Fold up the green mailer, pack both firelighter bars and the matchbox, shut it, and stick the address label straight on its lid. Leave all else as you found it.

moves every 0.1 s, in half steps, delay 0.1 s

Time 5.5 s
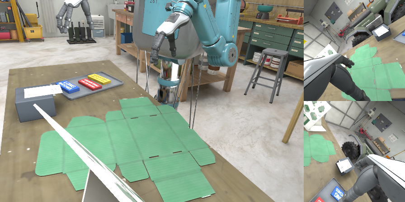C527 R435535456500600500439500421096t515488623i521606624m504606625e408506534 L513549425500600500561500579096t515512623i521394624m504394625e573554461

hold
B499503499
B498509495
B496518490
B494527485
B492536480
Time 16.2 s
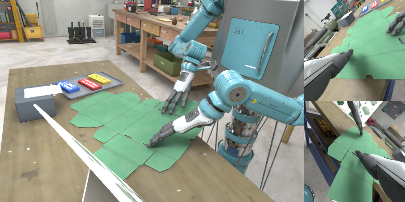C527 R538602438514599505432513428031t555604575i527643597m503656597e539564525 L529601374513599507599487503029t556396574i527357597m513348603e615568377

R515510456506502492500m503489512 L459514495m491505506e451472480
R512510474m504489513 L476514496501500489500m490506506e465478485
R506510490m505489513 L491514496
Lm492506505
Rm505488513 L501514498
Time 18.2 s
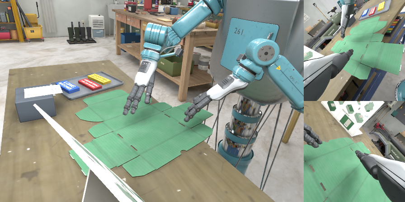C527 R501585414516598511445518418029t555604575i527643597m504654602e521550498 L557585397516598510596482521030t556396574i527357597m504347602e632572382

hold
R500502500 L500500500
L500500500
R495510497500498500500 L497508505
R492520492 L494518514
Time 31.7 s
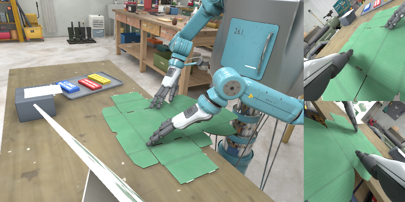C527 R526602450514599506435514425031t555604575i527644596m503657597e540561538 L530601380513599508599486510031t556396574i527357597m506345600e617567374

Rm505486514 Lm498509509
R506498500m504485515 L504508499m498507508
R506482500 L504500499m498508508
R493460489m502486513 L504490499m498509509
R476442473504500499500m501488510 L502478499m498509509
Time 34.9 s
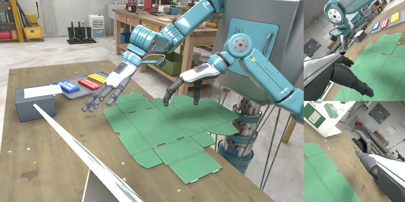C527 R478583399500600500424500435030t555604575i527644596m504654602e522545483 L530578401486599497596514524096t526505625i521392623m504391625e617570382

Lt492505498
Ri500498502
Rt502499501i499486511m500493506
Rt505496502i497462516m500471517
Rt505496503i497447509m501446515
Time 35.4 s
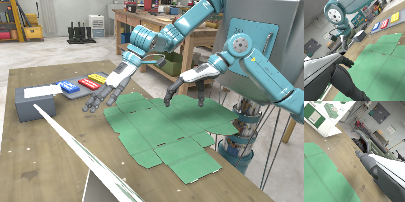C527 R478583399500600500424500435024t557603575i526635604m504649606e522545483 L530578401486599497596514524096t515512623i521394624m504393625e617570382

Rt506494504i498455499m501444503
Rm500462495
Ri500491496
Rt503498501i500496497m500493496
hold
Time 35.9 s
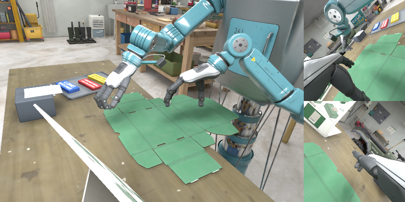C527 R478583399500600500424500435000t563597579i523583606m505587614e522545483 L530578401486599497596514524096t515512623i521394624m504393625e617570382

Rt501499500
hold
hold
hold
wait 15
R499514496 L500518500
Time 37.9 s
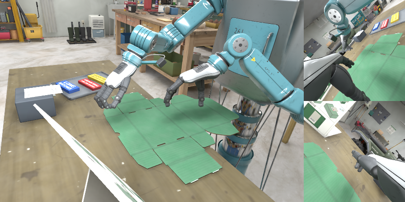C527 R478583399500600500424500435000t565596579i523581605m505584611e522545483 L530578401486599497596514524096t515512623i521394624m504393625e617570382

R496530493 L502536499
R494548487500498500500 L502556499500498500500
R494558485 L502568499
R497556488500498500500 L502562499500498500500
R500544492 L502544499
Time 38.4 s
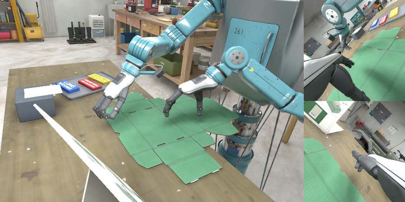C527 R477592397500600500425500434000t565596579i523581605m505584611e524546480 L530589401487599496596514524096t515512623i521394624m504393625e623571383

R499534498 L501532502
R502528501 L500524500
R510516506 L500514500
R517504510
R522500513
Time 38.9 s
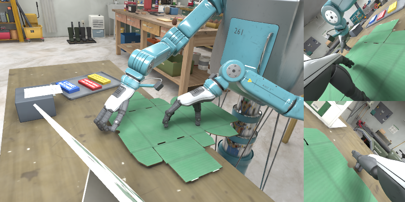C527 R478601396500600500425500434000t565596579i523581605m505584611e526547479 L530597401487599496596514525096t515512623i521394624m504393625e626572384

R525500514
R525500514
R520500511e498510521
R512500507e497504513 L495502504504500491500
L489504507505500480500
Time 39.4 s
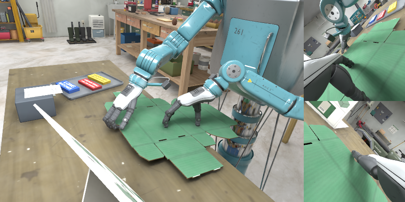C527 R484601400500600500425500434000t565596579i523581605m505584611e527552485 L530597401486599496596514525096t515512623i521394624m504393625e626572384

Ri500499500 L486504510505504474500e445488496
L488506508507512473500e445482480
L493508498505524480500e468482465
Ri500499500 L499510488503534489500
L502512483503540495500m503499500
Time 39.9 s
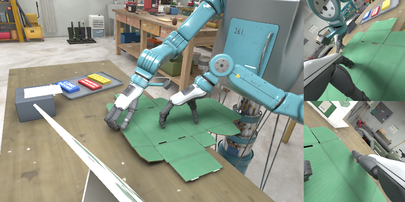C527 R485601400501600501425501434000t565596579i523581605m505584611e527552485 L528597402503600500598497517096t515512623i521394624m502395625e615569380

L503512482501540496500m503498501
Ri500499499 L503512482501540496500m503497501
L502512483503540495500m503496501
L503514482503540495500
L503516482501540498500
